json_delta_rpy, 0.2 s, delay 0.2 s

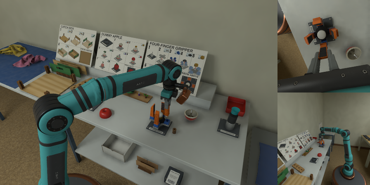R 584 452 185, -1 -1 -100, 34 94 -1, 21. Base. Camera 563 -353 891, -13 78 -61, 99 15 -3

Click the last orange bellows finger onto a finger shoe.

{"arm": {"position": {"x": 0.0, "y": -0.1, "z": -0.9}, "grip": 0.00}}
